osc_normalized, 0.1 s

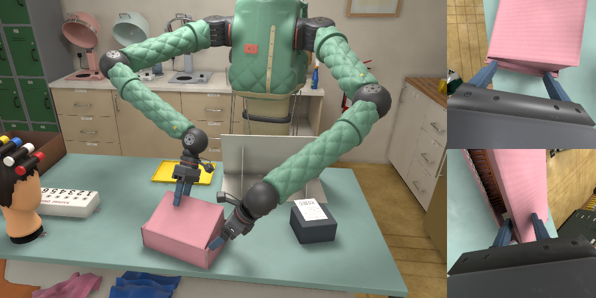R 861 -107 998, 53 -8 -85, 84 -11 53, 41. L 934 58 963, -8 -58 -81, -99 13 0, 96. Base. Camera 1652 297 1638, -85 -27 -45, -30 95 0

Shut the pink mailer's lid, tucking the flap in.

[0.000, 0.000, 0.000, 0.000, 0.000, 0.000, 0.28, 0.000, 0.000, 0.000, 0.000, 0.000, 0.000, -0.75, 0.000, 0.000, 0.000]
